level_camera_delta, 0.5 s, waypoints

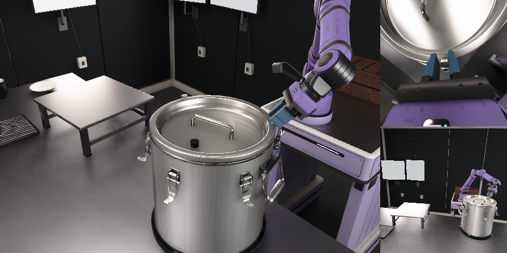R 232 458 836, -66 75 5, 9 1 100, 22. Camera 850, 0 50 87, 100 0 0

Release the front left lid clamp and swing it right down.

R500501501500501498499
